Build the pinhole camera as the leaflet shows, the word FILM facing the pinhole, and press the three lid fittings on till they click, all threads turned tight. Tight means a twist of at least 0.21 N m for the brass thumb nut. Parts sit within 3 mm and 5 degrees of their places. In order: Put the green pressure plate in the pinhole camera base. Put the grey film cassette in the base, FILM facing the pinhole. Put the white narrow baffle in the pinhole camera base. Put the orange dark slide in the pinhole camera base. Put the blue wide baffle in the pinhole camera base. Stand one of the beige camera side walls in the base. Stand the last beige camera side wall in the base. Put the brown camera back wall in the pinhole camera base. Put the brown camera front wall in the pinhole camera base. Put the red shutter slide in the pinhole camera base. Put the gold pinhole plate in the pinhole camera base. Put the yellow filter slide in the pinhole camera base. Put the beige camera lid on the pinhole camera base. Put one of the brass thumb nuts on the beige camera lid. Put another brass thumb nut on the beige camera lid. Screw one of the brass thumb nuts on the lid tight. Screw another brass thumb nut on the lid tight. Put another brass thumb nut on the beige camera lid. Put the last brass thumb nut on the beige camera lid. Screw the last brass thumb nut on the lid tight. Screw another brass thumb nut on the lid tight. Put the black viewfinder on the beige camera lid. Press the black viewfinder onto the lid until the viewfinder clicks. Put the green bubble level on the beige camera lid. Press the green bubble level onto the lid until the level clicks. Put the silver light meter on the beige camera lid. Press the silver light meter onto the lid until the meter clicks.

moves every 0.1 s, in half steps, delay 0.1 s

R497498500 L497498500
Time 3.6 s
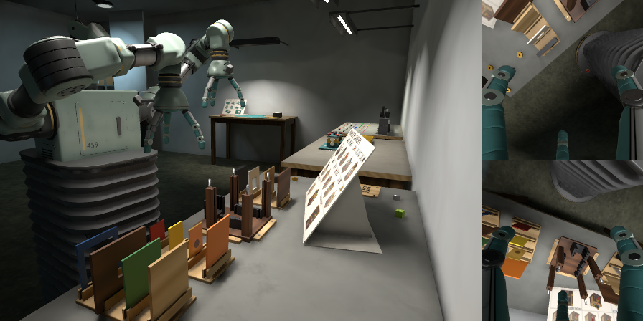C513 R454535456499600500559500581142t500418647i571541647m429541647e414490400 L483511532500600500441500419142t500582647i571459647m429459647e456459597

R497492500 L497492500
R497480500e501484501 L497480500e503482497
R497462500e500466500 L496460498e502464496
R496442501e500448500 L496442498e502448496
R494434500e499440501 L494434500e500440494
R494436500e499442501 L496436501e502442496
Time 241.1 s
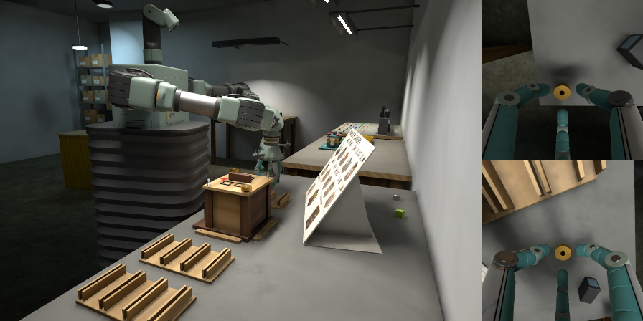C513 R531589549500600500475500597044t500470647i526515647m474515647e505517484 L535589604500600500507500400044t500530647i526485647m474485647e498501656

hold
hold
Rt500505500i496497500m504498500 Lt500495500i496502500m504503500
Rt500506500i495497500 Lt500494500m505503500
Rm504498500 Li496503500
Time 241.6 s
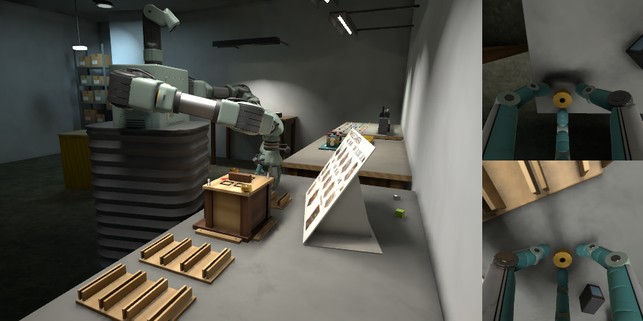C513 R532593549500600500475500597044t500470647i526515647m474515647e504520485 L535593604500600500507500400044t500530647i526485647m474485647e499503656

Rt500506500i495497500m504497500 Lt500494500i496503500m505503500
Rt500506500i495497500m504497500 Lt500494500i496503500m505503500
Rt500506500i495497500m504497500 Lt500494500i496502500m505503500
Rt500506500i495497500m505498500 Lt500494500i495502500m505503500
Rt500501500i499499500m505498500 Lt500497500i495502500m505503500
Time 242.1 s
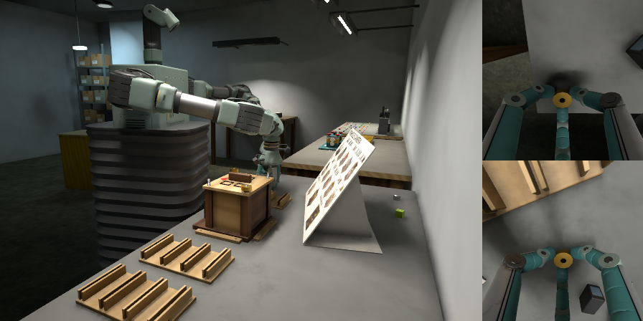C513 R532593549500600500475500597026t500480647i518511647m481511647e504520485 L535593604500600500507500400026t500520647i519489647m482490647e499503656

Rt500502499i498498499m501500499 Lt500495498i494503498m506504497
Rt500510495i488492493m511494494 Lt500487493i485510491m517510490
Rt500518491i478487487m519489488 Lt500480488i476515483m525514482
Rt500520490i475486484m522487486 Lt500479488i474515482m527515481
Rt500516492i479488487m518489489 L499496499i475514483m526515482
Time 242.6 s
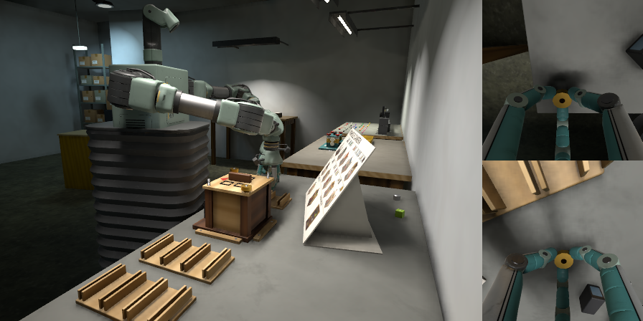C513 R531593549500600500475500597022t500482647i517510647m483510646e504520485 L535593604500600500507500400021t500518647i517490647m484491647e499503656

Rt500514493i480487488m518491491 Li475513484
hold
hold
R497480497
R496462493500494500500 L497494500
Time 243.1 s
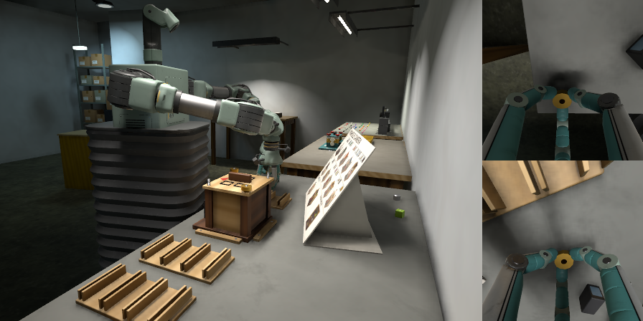C513 R531593549500600500475500597021t500483646i516511646m483508646e504520485 L536593604500600500507500400020t500517646i517491646m484491646e499503656

R491446476500474500500 L496480498
R482442454500446500500 L496466493501496501500
R471436428500416500500 L497456470501478501500
R466432411500394500500i481486488m519492490 L498454439501454501500
R464430403500380500500t500515492i480485487m521492489 L498454404501426499500
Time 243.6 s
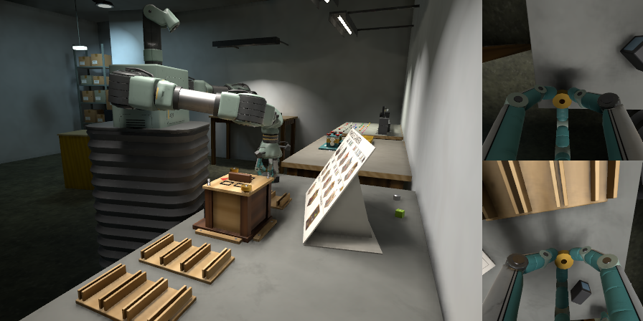C513 R529584543500600500452500588021t500483646i516511646m483508646e506512477 L535590603500600500510500401020t500517646i517491646m484491646e499501656

R462432401500374500500t500517491i477484485m523490487 L498452378501406499500
R461436405499372501500t500519490i475483483m525488485 L496452361500394500500e574500412
R461438408499372501500t500520489i473483482m525488484 L495452354500388500500
R461442411499370501500 L494454353500386500500i475512484m526516482
R463446411499370501500 L492458357500388500500
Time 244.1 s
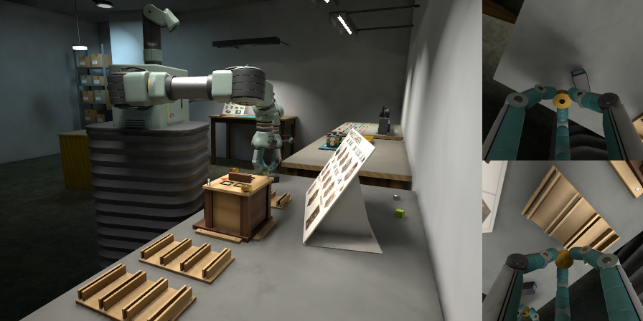C513 R522570523500600500401500516020t500484646i517510646m484509646e503495457 L536580579500600500569500427020t500517646i517491646m484491646e511500641

R462450412500370500500 L490464372499400499500
R463452414500370500500 L489472395499416499500
R462454415500370500500 L491480426499438499500
R463456417499370501500 L493486452500458500500
R463458417499370501500 L495492474500478500500
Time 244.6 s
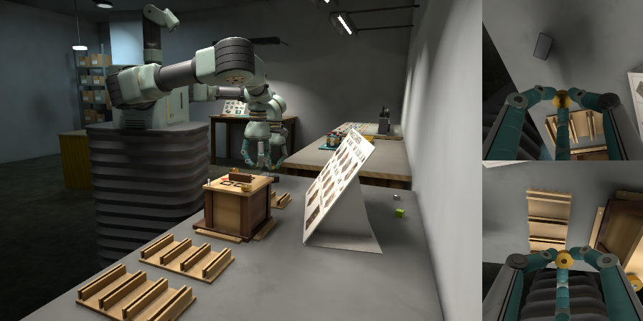C513 R515560504500600500430501429020t500484646i517510647m484509646e494481440 L534573553500600500599500488020t500517646i516491646m483491647e522503622

R463460417499370501500
R463462414500370500500
R462464412500370500500
R462466410499372499500
R463466411499376499500
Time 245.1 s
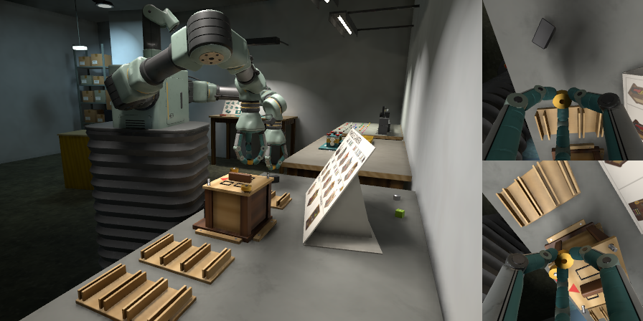C513 R507552486500600500517500401020t500484646i517510647m484509646e480471424 L534573550500600500600500497020t500517646i516491646m483491647e523503619

R467470418497390500500
R471474431499406501500
R480482450499432501500
R486488467499454501500
R492492483500476500500
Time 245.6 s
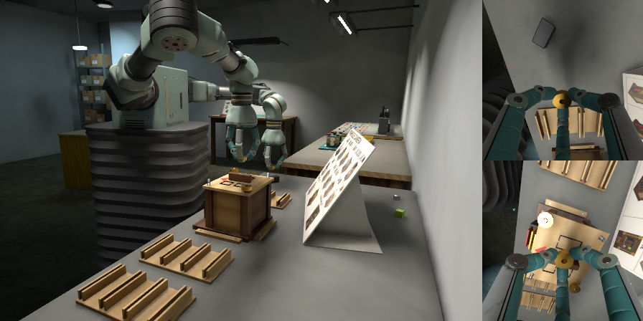C513 R501546469500600500580500441020t500484646i517510647m484509646e465467413 L534573550500600500600500497020t500517646i516491646m483491647e523503619

Rt500515493i480487488m519493491
R497496500500498500500t500514493m518493491
hold
hold
hold
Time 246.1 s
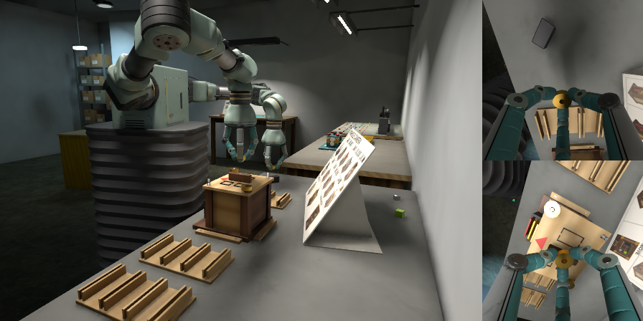C513 R500546467500600500586500449020t500483646i517510647m484509646e462467411 L534573550500600500600500497020t500517646i516491646m483491647e523503619

hold
R498498504 L498498504
hold
hold
Li476512485m527515481
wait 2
B500501495
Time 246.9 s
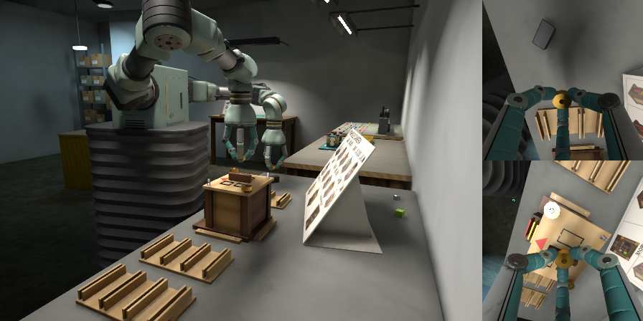C513 R500546467500600500586500449020t500483646i517510647m484509646e463467411 L534573550500600500600500497020t500517646i516490646m483491646e523503619

B500505482
B501510463
B502515447
B502517438
B502518437
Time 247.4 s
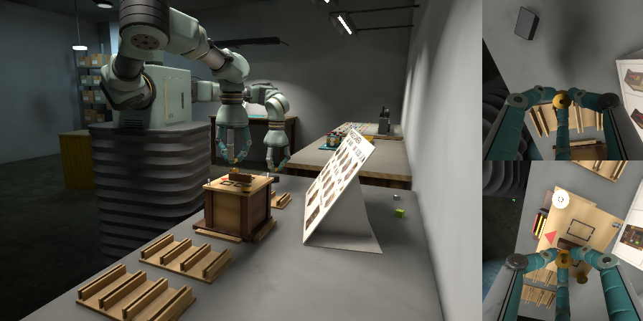C513 R493546462500600500580500440020t500483646i517510647m484509646e453467411 L536573541500600500599500486020t500517646i516490646m483491646e531503613

B502515444
Lt499481490m528514481 B502512458
B501506477
hold
Rt501514493i479487487
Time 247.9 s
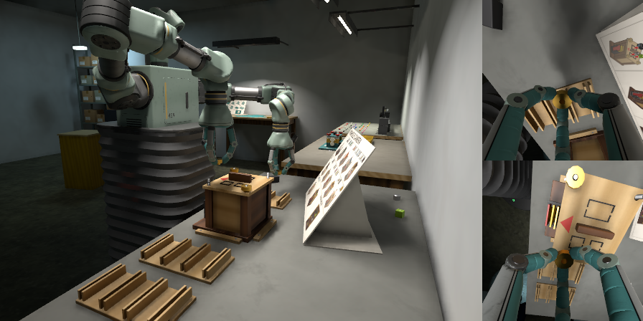C513 R484546458500600500570500429020t500483646i517510647m484509646e433467413 L538573529500600500596500472020t500517646i516490646m484491646e544503599

hold
hold
hold
hold
R494500497500494500500 L495494491500492500500
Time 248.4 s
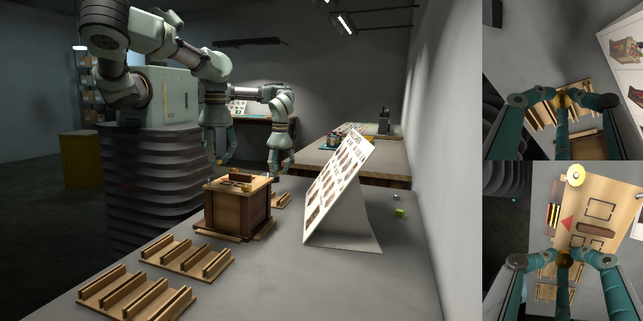C513 R484546458500600500570500429020t500483646i517510647m484509646e433467413 L537573529500600500596500472020t500517646i516490646m484491646e544503599

R488504490500486500500 L491488476500480500500
R478510477500474500500 L485478449500460500500
R473514465500466500500 L477468423500438500500
R476516468500466500500t501514494i478487487 L470456394500416500500
R485514478500474500500t501514494 L463448373500398500500
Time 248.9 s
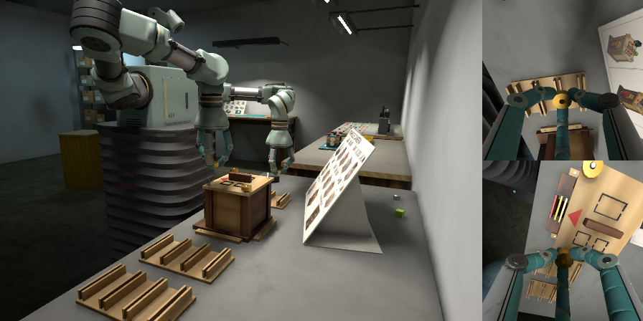C513 R481548454500600500580500440020t500483646i517510647m484509646e429468411 L535569520500600500600500497020t500517646i516490646m484491646e544504592

R493510493500484500500t501514494 L459442360500388500500
Rt501514493 L459442357500384500500
L459442357500382500500
L459442360500384500500
L463446373499396499500
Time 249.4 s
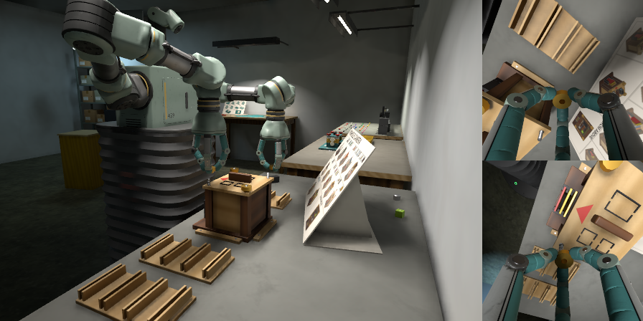C513 R480550451500600501586501448020t500483646i517510647m484509646e427469410 L527558490500600501570500571020t500517646i516490646m484491646e540503562

L468454393499412499500
Rt501514493i478487486m517492491 L478466424499436499500
Rt501514493 L485476451500456500500
Rt501514493 L492486477500476500500
Rt501514493
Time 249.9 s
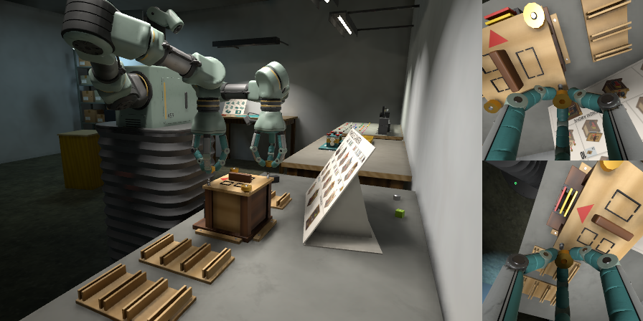C513 R480550451500600501586500448020t500483646i516510647m484509646e427469410 L522550471500600501523499597020t500517646i516490646m484491646e530499541

Rt501514493m518493491
Rt501514493
Rt501514493 Lt499481490m528515480
R497498503t501514493 L498500504t499481490
R494506503t501514493 L497508506499502499500t499481490
R491516503t501514493i478486486 L496518507t499481490
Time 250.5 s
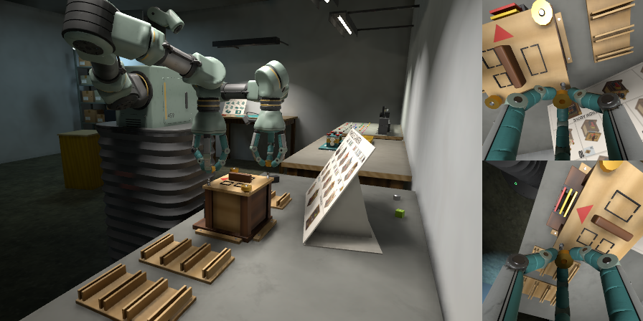C513 R480550451500600501586500448020t500483646i516510647m484509646e427469410 L522550470500600501521499598020t500517646i516490646m484491646e529499539

R491524503497500500500t501514493 L496522507t499481490i477513485
R493524504t501514493 L496524507t499481490
R496520504t501514493 L498520507t499481490
R497516503500500500500t501514493 L500516506t499481490i476512486
Rt501514493 L498508504t499481490
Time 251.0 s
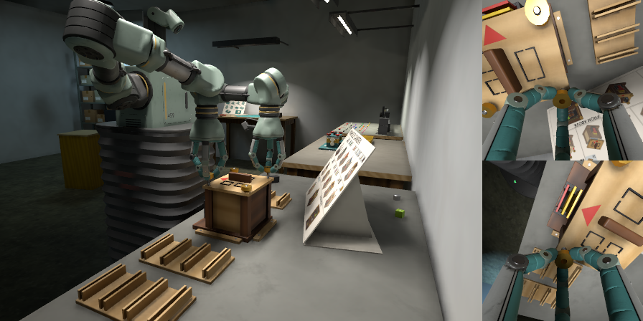C513 R478555451500600499586500448020t500483646i516510647m484509646e428472409 L521555471500600500522500598020t500517646i517491646m484491646e529503540

Rt501515493i477486485m519493490 Lt499481490
R499500501t501514493i477486486m517493491 Lt499481490
Rt501514493 Lt499481490
Rt501516492i475485484m520492489 Lt499481490
Rt501519490i472483480m524489486 L500502503t499481490
Rt501516491i474484483m521491488 L500492503t499481490
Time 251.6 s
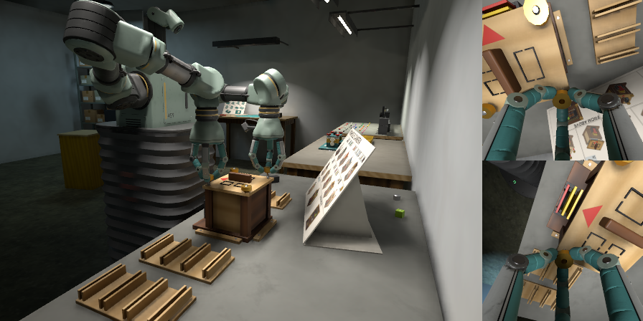C513 R478556452500600500586500448020t500484646i517510647m484509646e428473409 L521555471500600500522500598020t500517646i517491646m484491646e529503540

Rt501514492i478486486m518492490 L498482504t499481490
Rt501513493i479487487m517493491 L498470504t499481490i475511485
Rt501514493i476486485m518493490 L497464503t499481490
Rt502517492i474485483m521491489 L498470504
Rt502519490i471483480m523490486 Lt499481490m527516481
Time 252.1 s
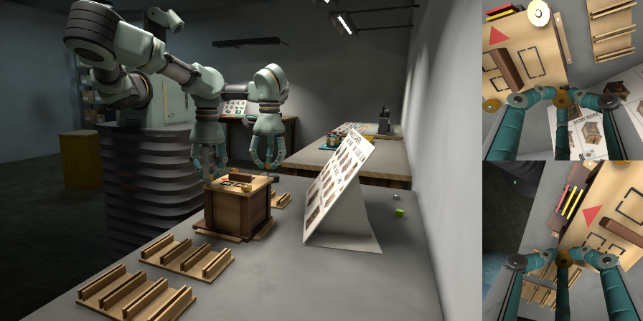C513 R478556451500600500586500448020t500483646i517510647m484509646e428473409 L521551471500600500522500598020t500517646i517491646m484490646e529500540

Rt502520490i470483479m524489485 Lt499481490
Rt502519490i472484481 Lt499481490
Rt502519490 Lt499481490
Rt502519490i472483481 L499498501t499481490
Rt502513494i478487487m517493491 L499506501t499481490
Rt502513494i479487488m517494492 L500516500500498500500t499481490
